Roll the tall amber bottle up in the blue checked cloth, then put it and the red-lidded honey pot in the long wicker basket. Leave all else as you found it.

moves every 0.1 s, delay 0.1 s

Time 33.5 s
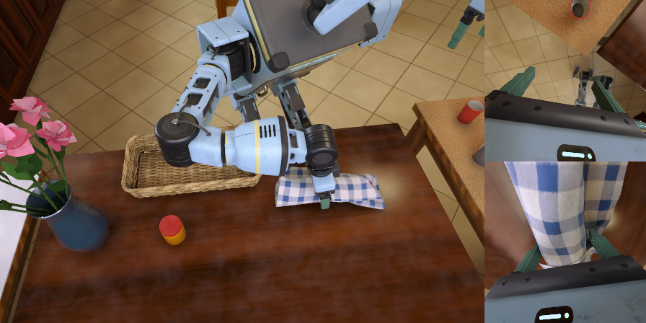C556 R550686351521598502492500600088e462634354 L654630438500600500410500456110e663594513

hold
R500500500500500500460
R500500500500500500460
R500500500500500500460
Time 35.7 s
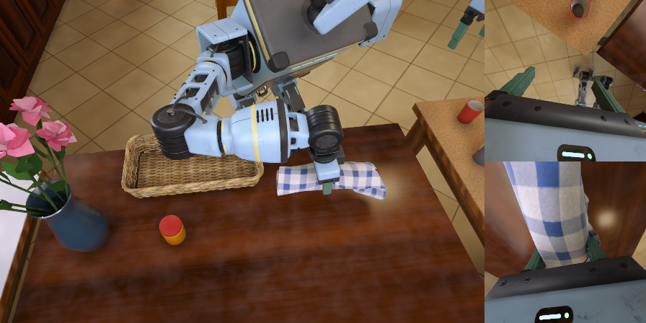C556 R548665351521598502491500600062e460623357 L654630438500600500410500456110e663593513

R467463507e473488513
R457474509
R452486510
R449495510500499500500
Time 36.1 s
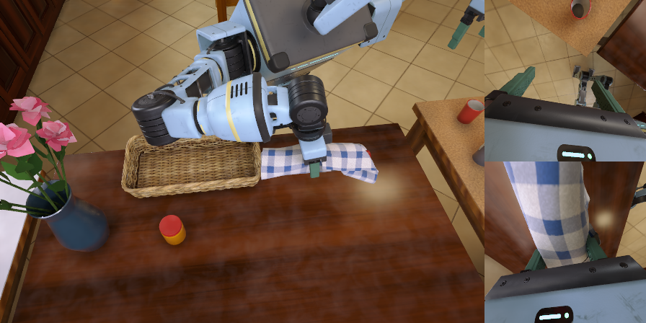C556 R533652354521598502491500600062e446621363 L654630438500600500410500456110e663594513

R449498510
R449499510
R448499510
R449499510
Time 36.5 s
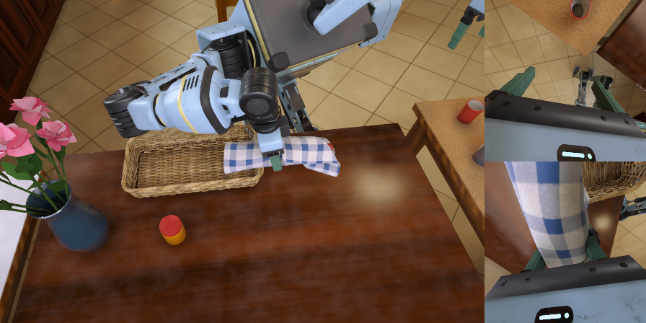C556 R511652358521598502490501599062e427628375 L654630438500600500410500456110e663594513

R449499510501499500500
R449499510
R448499510
R448499510
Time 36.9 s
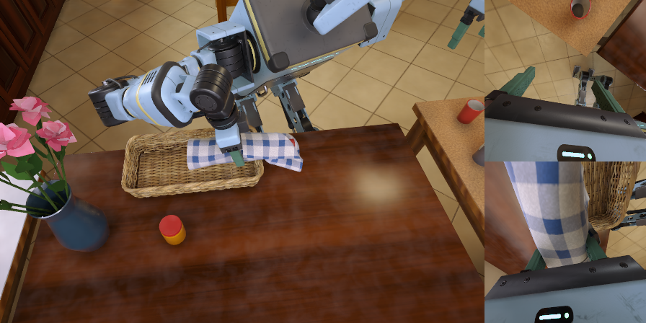C556 R489653362522598502489500599062e413636391 L654630438500600500410500456110e663594513

R448498510
R449498510e482512541 Le500500499
R451499510e485507542
R459499508500499501500e489502535
